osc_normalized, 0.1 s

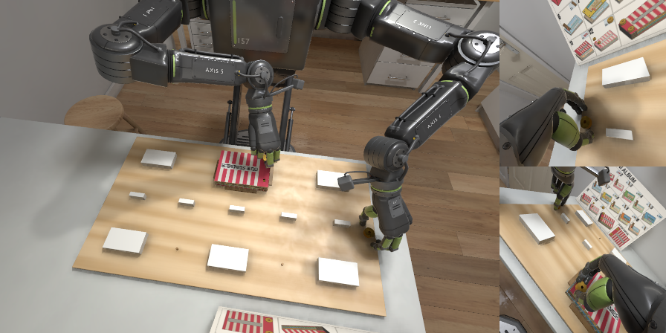R 366 65 58, -2 1 -100, 94 34 -1, 14, tips 16 33 124, 24 60 124, 6 64 125, -10 43 56, -22 42 51. L 540 340 28, 0 -1 -100, -86 -50 0, 40, tips 15 -19 124, 24 -74 125, 6 -74 125, -10 -40 66, -22 -39 60. Base. Camera 777 59 636, -54 -6 -84, -14 99 2

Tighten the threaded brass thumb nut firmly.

[0.003, 0.003, 0.000, 0.005, 0.005, -0.342, 0.99, 0.005, 0.006, 0.000, 0.000, 0.000, 0.000, 0.000, 0.000, 0.000, 0.000, 0.000, 0.000, 0.000, 0.000, 0.000, 0.000, 0.000, 0.000, 0.000, 0.000, 0.000, 0.17, 0.000, 0.000, 0.000, 0.000, 0.000, 0.000, 0.000, 0.000, 0.000, 0.000, 0.000, 0.000, 0.000, 0.000, 0.000, 0.000, 0.000, 0.000]
